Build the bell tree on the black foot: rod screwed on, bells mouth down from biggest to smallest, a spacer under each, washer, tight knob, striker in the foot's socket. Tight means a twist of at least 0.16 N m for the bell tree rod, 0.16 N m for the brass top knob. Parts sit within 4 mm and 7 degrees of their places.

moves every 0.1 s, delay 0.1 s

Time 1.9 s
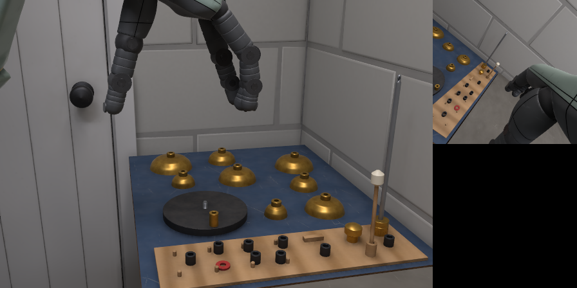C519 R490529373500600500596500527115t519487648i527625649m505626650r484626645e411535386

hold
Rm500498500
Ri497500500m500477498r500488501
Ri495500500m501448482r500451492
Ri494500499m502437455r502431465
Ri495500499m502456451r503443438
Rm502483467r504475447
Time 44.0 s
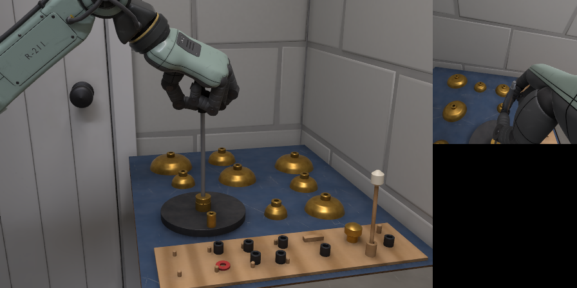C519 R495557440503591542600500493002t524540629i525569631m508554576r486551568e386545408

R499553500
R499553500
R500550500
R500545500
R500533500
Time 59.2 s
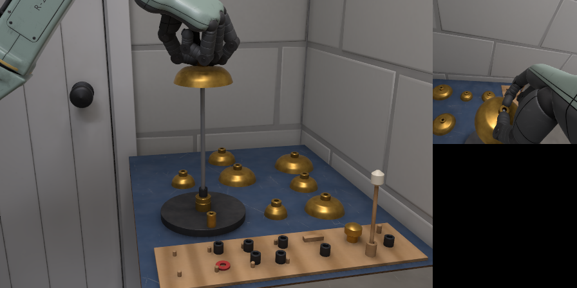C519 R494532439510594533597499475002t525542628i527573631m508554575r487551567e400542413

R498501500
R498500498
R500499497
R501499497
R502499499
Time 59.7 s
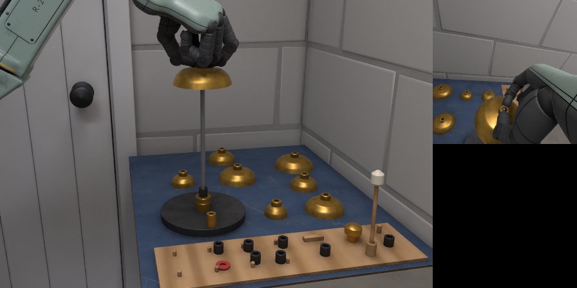C519 R494532439510594533597499475002t525542628i527573631m508554575r487551567e399542412

R502500501
R500501500
R499502499
R499502500
hold
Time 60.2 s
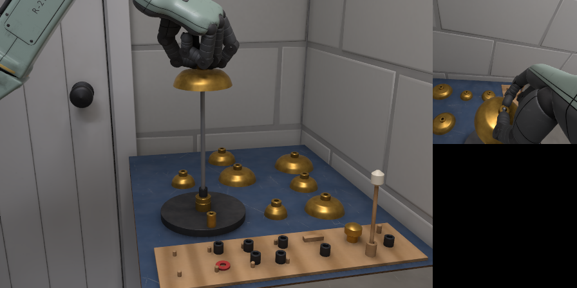C519 R494533439510594533597499475002t525542628i527573631m508554575r487551567e398542412

hold
hold
R500502500502500500500
R500505499504500499500
R499506499505500498500
R499507500505500498500
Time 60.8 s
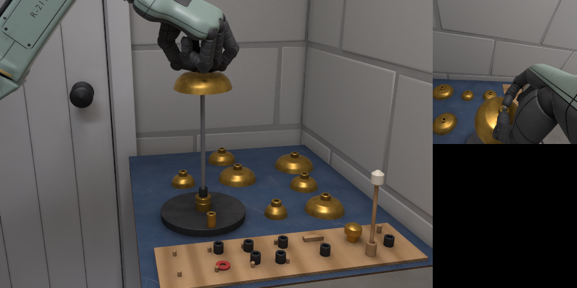C519 R494535439511592537597499475002t525542628i527573631m508554575r487551567e395543411

R500516499
R500526499501500500500
R499536500
R500543500
R500546500
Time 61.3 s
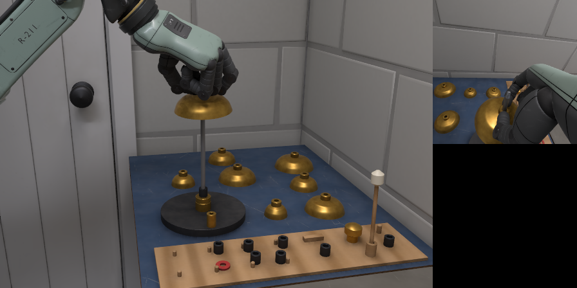C519 R494549440511591540597499475002t525542628i527573631m508554575r487551567e384545409

R499547499
R499548499
R500547500
R500542500
R499536499
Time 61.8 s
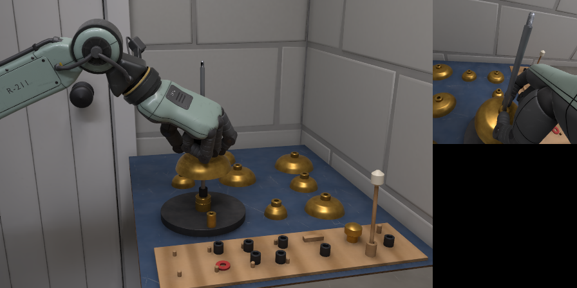C519 R494576440511591541597499475002t525542628i527573631m508554575r487551567e374546408

R499526500
R499516500
R500508499
hold
hold
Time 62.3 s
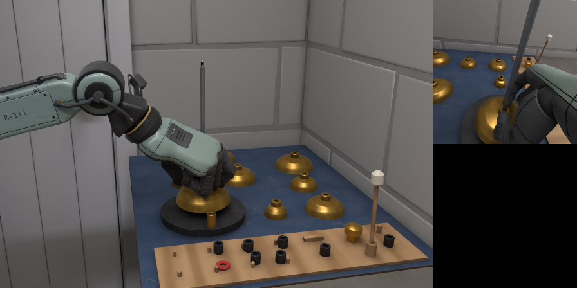C519 R494586440511591541597499475002t525542628i527573631m508554575r487551567e373546407

R500499500t502515492i501484491
Rt501505498i500495498
R500498499t500499500i499500500
R499498499i499501500
R499498497t500499500
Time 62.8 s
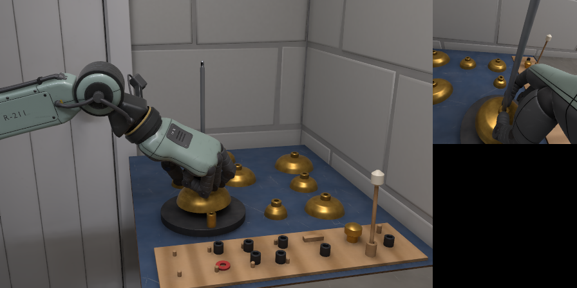C519 R494586439512591540597499475004t525541629i527573632m508554575r487551567e372546407

R498497493t500499500i500501500
R496495487t500497500i500503500
R496494481501500501500t499494500i499506499m500499504r500499503
R502494474501502501500t498494500i497504499m500498508r500498507
R510495469501503500500m500498509r500497508
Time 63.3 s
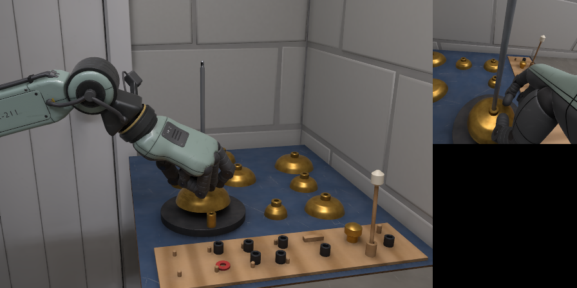C519 R493583432511590541597500475010t524536629i526578631m508553578r487550569e371546407

R521497468502505500500m500500507r500499507
R530500467502507500500i499500500m500501506r500500505
R536502468502509499500t499500500r500500503
R538503471502509499500r500500502
R539504473502509498500
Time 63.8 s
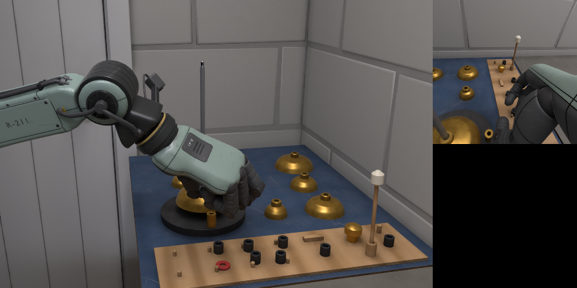C519 R508583414517588544593501463013t523534629i523579630m508553589r487548579e386545405

R540505474502510498500
R541507476502510498500m500500501
R541508480502509498500
R537509487501508498500
R532510494500506498500
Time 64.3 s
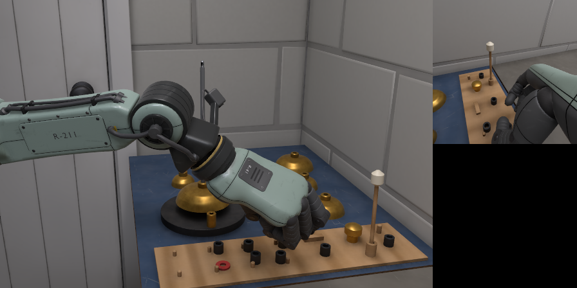C519 R531587401526585545585501448013t522534629i523579630m508553590r487549580e404540402

R523509500500504499500
R515507505500503499500
R507505505
hold
hold
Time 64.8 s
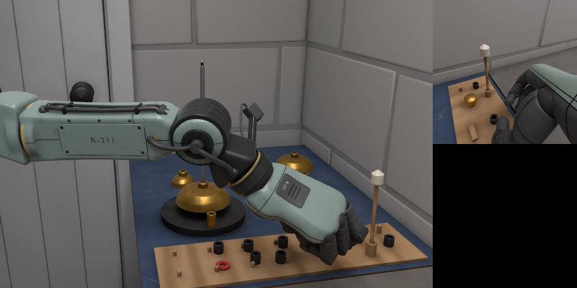C519 R540591402530585544583500444013t522534629i523579630m508553590r487549580e411538402

R500500500
R501501501
R506506508t500501500i500499500
R510511514
R508514511
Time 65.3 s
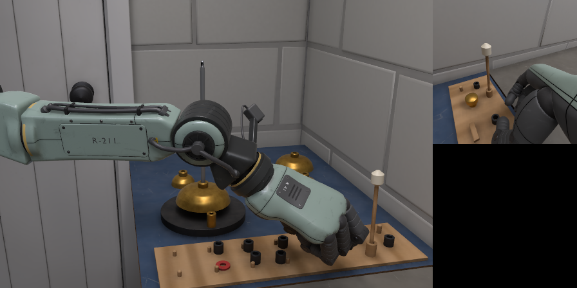C519 R542593404530585544583500444012t522534629i523578630m508553590r487549580e413537403

R503514506
R500512502
R500508500
R500505500
hold
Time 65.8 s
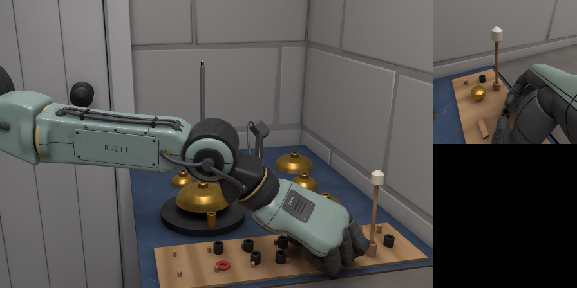C519 R544599406530585544583500444012t522535629i523578630m508553590r487549580e415536403

R500500500
hold
Rt500501500i500498500
Rt500504500i500495500
Rt500504500
Ri501495500
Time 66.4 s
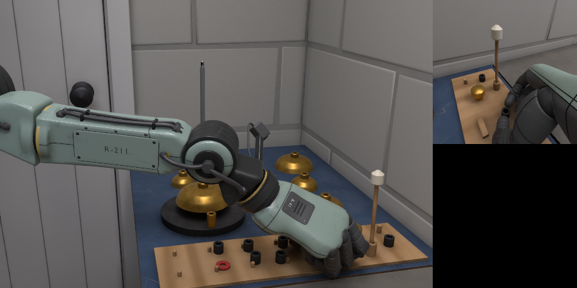C519 R544599406530585544583500444008t522537629i524575631m508553590r487549580e415536403

Rt500502500i501495500
Rt500502500i501495500
Rt500498500i499500500
Rt500501498i500498498m500500499r500500499
Rt501505497i501495497m500499496r500500496
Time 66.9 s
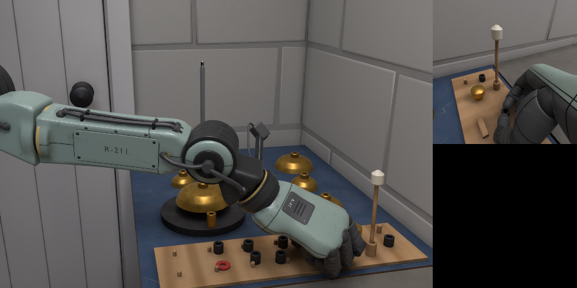C519 R544599406530585544583500443005t522538629i524571631m508553590r487549580e415536403

Rt501508496i502493496
R500499500i501494497m500500496r500500496
R500496500t501508498i501492497m500500496r500500497
R500492500m500500496r500500497
R500485500m500500496r500501497
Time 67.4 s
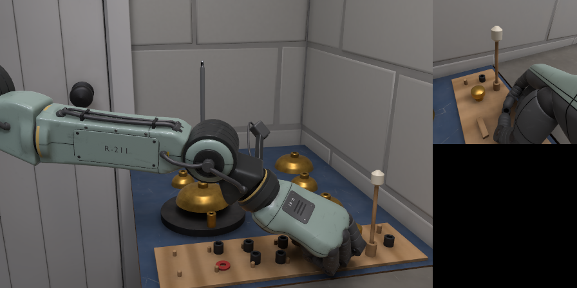C519 R544598406530585544582500443002t522540628i524569630m508552583r487549574e415536403

R500479500m500500496r500501497
R500475500
R500473500m500500497r500501497
R500471500
R500471500m500501498r500501498
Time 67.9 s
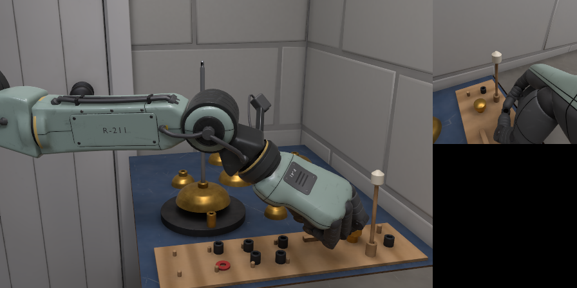C519 R544585406530585543582499443002t522540628i524569631m508552578r487550569e413537403

R500478500
R500486500
R500493500
hold
hold
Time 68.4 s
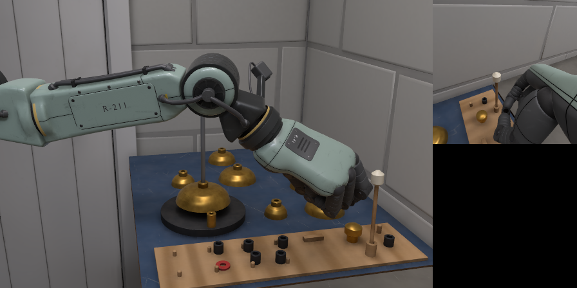C519 R543576406530585543582500443002t522540628i524569631m508553576r487551568e414537403

hold
R500505501e500505500
R500513501e500513500
R500521500e500519500
R500524500e500520500
R500523500e500520500
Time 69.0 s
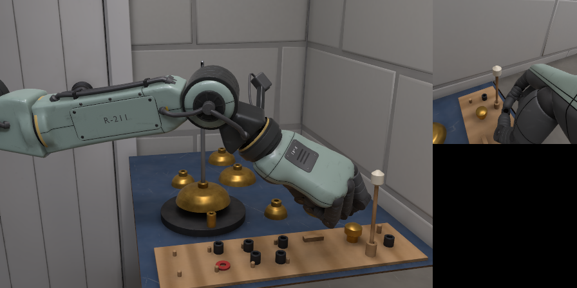C519 R544583406530585544583500444002t522540628i524569631m508553576r487551568e414544403

R500518500e500520500
R500510500e501516500
hold
hold
hold
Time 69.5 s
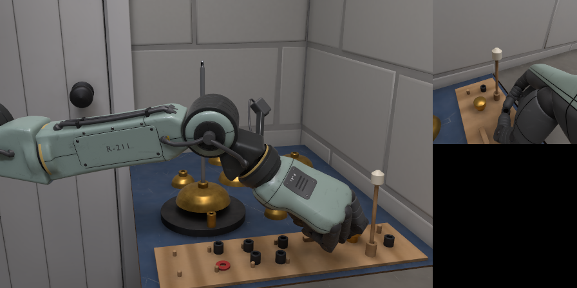C519 R544589406530585544583500444002t522540628i524569631m508553576r487551568e414550403

hold
hold
R498492501
R496483502
R491473505500499500500
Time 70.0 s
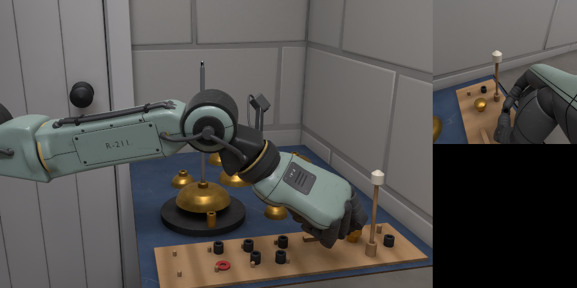C519 R543586407530585544582500443002t522540628i524569631m508553576r487551568e413550403

R486465509
R482460512500498500500
R479457514500497501500
R476458516500496501500
R475458517500496500500
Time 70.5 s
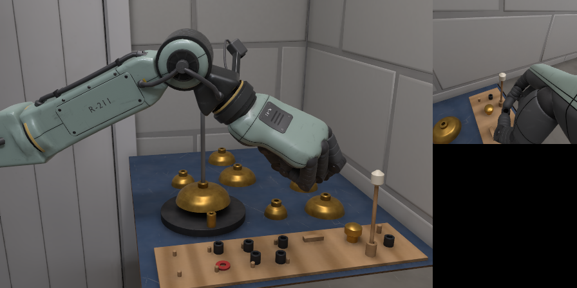C519 R532564413529585544584499447002t522540628i524569631m508553576r487551568e409552405

R474458517501496501500
R474459517501496501500
R474460517500496501500
R473460518500496501500
R473460520500496501500
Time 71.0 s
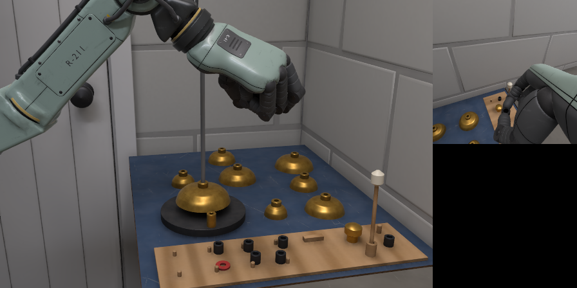C519 R515539424526585546588499452002t522540628i524569631m508553576r487551568e409552407

R472461521500496501500
R470465523501496501500
R470471524501496501500
R472480523500497501500
R476490522500497501500
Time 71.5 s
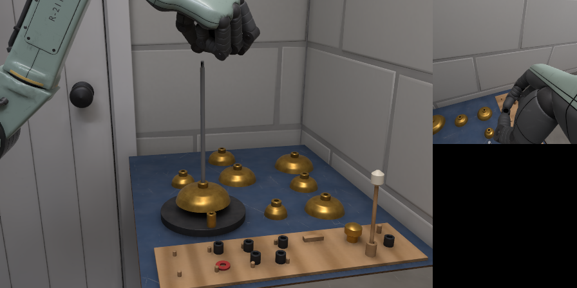C519 R501524435524585547590499456002t522540628i524569631m508553576r487551568e412551412

R483501517i502491495m500501499r500501499
R489508511
R495510505
R499509501
R500505500500499500500
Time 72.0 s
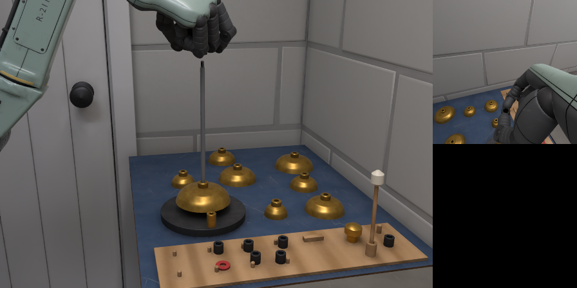C519 R495527440522585548591500458002t522540628i525569631m508554576r487552567e407553414

R500502500
hold
hold
R499504500
R499508500
R500509500
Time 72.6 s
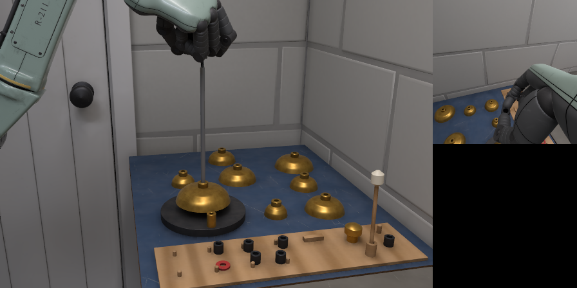C519 R495529440522585548591500459003t522540628i525569631m508554576r487552567e405554413

R501508501
R500506501
R499502501
R498500500
R498500498
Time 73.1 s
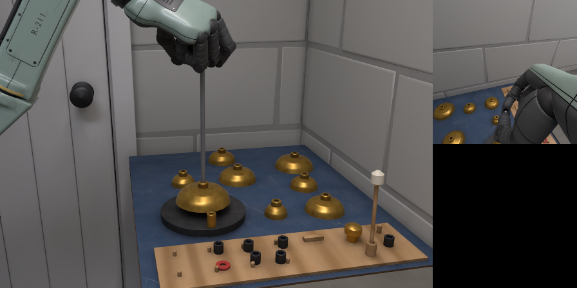C519 R495532441522585548591500459002t522540628i525569631m508554576r487552567e402555413

R499500497
R501500498
R502500500
R502501502
R500502501
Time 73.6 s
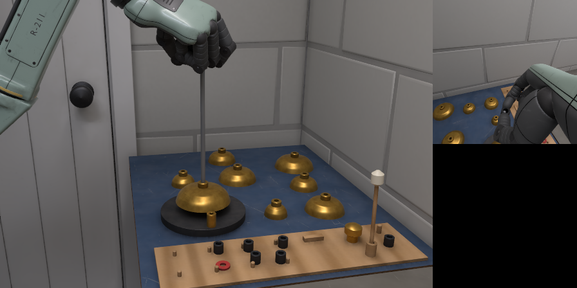C519 R495532440522585548591500459002t523540628i525569630m508554576r487552567e402555413

R499503500
R499502500
R499501500
hold
hold
